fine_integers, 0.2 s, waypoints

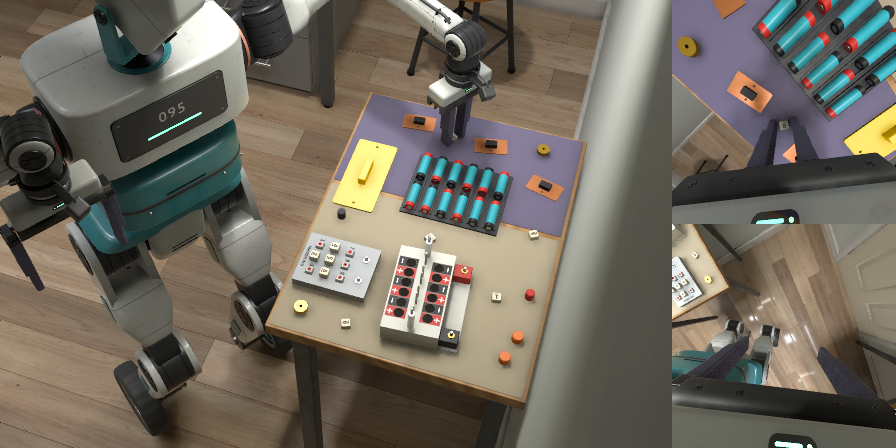R 259 -240 293, 0 0 -100, 0 -100 0, 128. L 234 564 14, 0 0 -100, 2 -100 0, 27. Base. Camera 1114 -363 1384, -49 35 -80, 59 80 -2
25918,-23974,29310,-31409,1,-5,12800,23360,56415,1394,-31412,-304,-3,2687,0,0,0

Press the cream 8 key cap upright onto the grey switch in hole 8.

25917,-23970,29301,-31411,0,-1,12800,23273,56385,1383,-31415,-303,-1,0,0,4,1
